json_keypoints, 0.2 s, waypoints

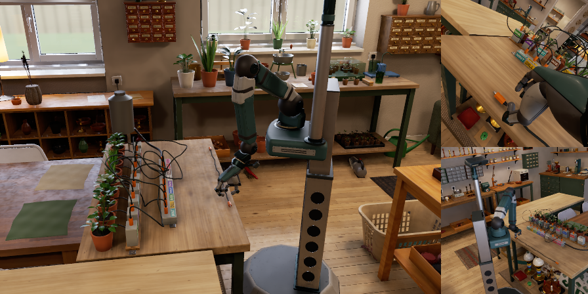R 287 306 33, -7 20 -98, 81 58 6, 18, tips 17 23 106, 17 70 107, 7 43 75. Base. Camera -10 1789 909, 20 -90 -39, -98 -22 1
{"arm": {"points": [295.9, 282.9, 150.4, 271.7, 295.2, 31.9, 302.9, 317.7, 34.2], "thumb": [16.7, 23.4, 106.2], "index": [16.9, 70.4, 107.3], "middle": [6.6, 43.4, 74.7]}, "base": [0.0, 0.0, 0.000]}

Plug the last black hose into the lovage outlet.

{"arm": {"points": [294.4, 279.6, 133.2, 268.0, 293.9, 15.5, 300.1, 315.8, 17.3], "thumb": [16.7, 23.1, 106.2], "index": [16.7, 70.8, 107.2], "middle": [6.6, 43.4, 74.8]}, "base": [0.2, 0.0, 0.000]}
